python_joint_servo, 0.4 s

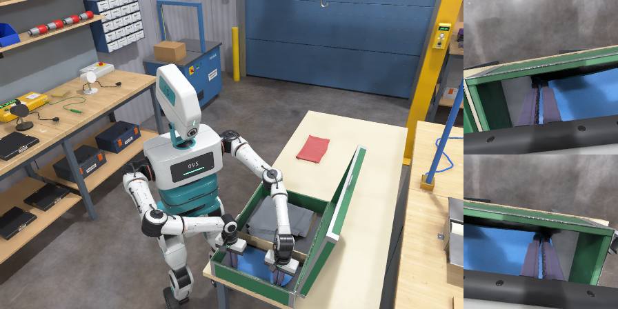R joints 88 6 -110 89 -96 69 141, 435 22 40, 8 1 -100, -83 -55 -7, 6. L joints 82 11 -101 40 -81 76 -29, 608 134 41, -4 -7 -100, -84 -55 7, 7. Torso joints 395. Base. Camera 1300 -420 1319, -73 39 -57, 49 87 -4
right.servo_j([1.542, 0.110, -1.923, 1.546, -1.672, 1.197, 2.466])
right.gripper.move(0.006)
left.servo_j([1.426, 0.186, -1.760, 0.696, -1.409, 1.321, -0.498])
left.gripper.move(0.007)
torso.move(0.395)
base.move(0.000, 0.000, 0.000)

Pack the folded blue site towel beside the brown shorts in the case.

right.servo_j([1.525, 0.116, -1.922, 1.523, -1.661, 1.188, 2.435])
right.gripper.move(0.016)
left.servo_j([1.409, 0.134, -1.769, 0.610, -1.415, 1.334, -0.525])
left.gripper.move(0.047)
